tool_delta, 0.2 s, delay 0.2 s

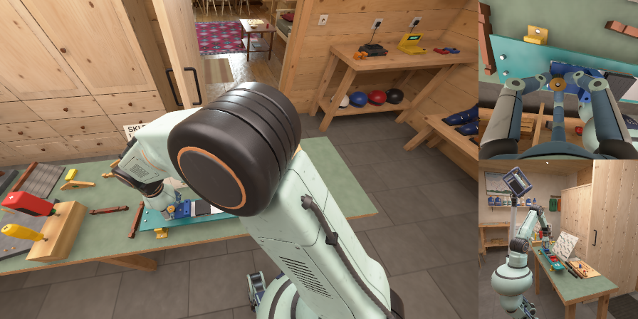R -248 584 234, 1 100 0, 99 -1 -17, 23, tips 0 -20 146, 16 9 146, -16 11 146. Base. Head -9 52. Camera 678, 0 78 62, 100 0 0

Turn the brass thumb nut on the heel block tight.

R499500500500500501515t500494500i507504500m494503500 B500500500
